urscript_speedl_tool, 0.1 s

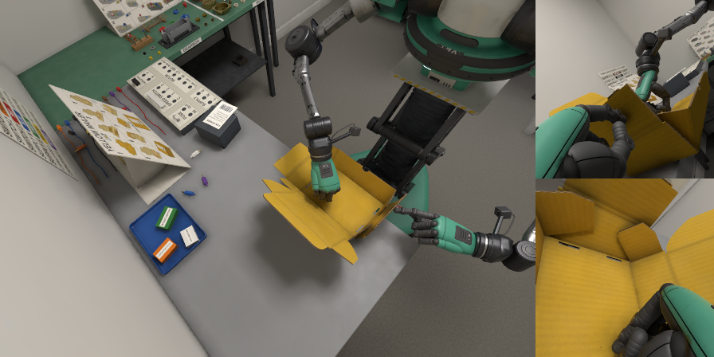R 103 743 350, -1 100 -2, 19 -2 -98, 0, tips 21 44 80, 17 47 124, 6 44 74, -10 40 67, -22 39 60. L 295 702 220, -66 71 27, 65 71 -28, 0, tips 33 -78 94, 28 -109 122, 5 -41 64, -10 -38 59, -22 -37 55. Base. Camera 1559, -10 87 48, 99 12 0

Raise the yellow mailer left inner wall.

speedl(in_tool([0.000, 0.000, 0.000, 0.00, 0.00, 0.00]), a=5) # right
rq_move(255) # right
set_thumb([0.000, 0.000, 0.000]) # right
set_index([-0.001, 0.016, 0.002]) # right
set_middle([0.000, 0.000, 0.000]) # right
set_ring([0.000, 0.000, 0.000]) # right
set_little([0.000, 0.000, 0.000]) # right
speedl(in_tool([-0.041, -0.061, 0.050, 0.02, 0.36, 0.34]), a=5) # left
rq_move(255) # left
set_thumb([0.000, 0.000, 0.000]) # left
set_index([0.010, -0.003, -0.001]) # left
set_middle([0.000, 0.000, 0.000]) # left
set_ring([0.000, 0.000, 0.000]) # left
set_little([0.000, 0.000, 0.000]) # left
set_base([0.000, 0.000, 0.00])
